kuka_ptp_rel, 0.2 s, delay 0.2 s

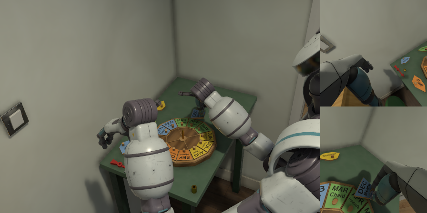R joints 33 2 5 113 -37 -108 55, 623 -375 84, 3 -1 -100, 21 -98 2, 0, tips 21 42 153, 24 70 155, 9 54 81. L joints 58 27 -19 122 28 -112 32, 673 188 315, 0 0 -100, -100 0 0, 119, tips 21 14 152, 30 -130 154, 6 -130 154. Torso joints 511. Base. Camera 45 870 1205, 43 -66 -62, -86 -50 -8

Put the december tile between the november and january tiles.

R: PTP_REL {A1 1.20, A2 -0.69, A3 -3.92, A4 -1.60, A5 0.70, A6 0.63, A7 1.96}
R: SET_middle({middle_x 0.0, middle_y 0.9, middle_z -1.7})
L: PTP_REL {A1 0.12, A2 -0.03, A3 -0.02, A4 0.03, A5 -0.01, A6 -0.09, A7 0.02}
